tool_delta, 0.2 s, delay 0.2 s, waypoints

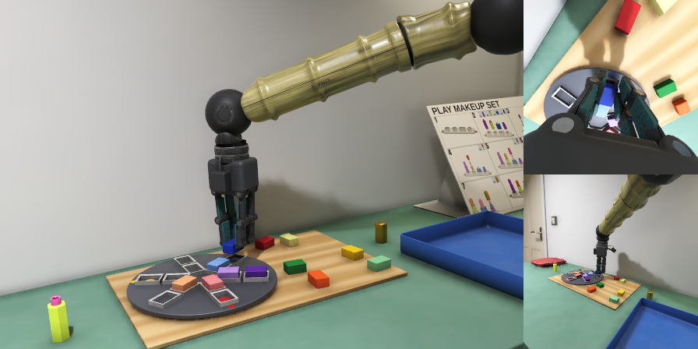R -62 303 927, 1 100 -1, 84 -1 -54, 23. Camera 371, -1 20 98, 100 5 0

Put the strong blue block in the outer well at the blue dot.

R500500520500500500490
